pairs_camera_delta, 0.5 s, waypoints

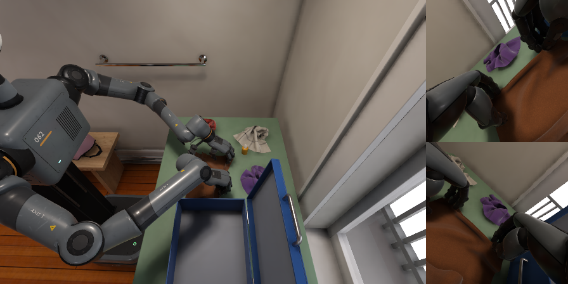R 31 183 861, 5 65 76, 100 -9 1, 0, tips 17 45 120, 24 57 124, 6 55 124, -13 51 121. L 39 82 986, 3 65 76, -98 -13 15, 44, tips 17 -17 123, 26 -77 125, 6 -77 124, -15 -77 121. Base. Camera 825, -2 -65 -76

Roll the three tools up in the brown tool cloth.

R: thumb thumb_x=+2 thumb_y=+14 thumb_z=-6 index index_x=-1 index_y=-13 index_z=-5 middle middle_x=+0 middle_y=-5 middle_z=-2 ring ring_x=+0 ring_y=+1 ring_z=+0 | L: position x=+1 y=+5 z=+6 grip=-1 thumb thumb_x=+0 thumb_y=+0 thumb_z=+0 index index_x=+0 index_y=+0 index_z=+0 middle middle_x=+0 middle_y=+0 middle_z=+0 ring ring_x=+0 ring_y=+0 ring_z=+0 | base forward=+0 left=+0 turn_left=+0.0
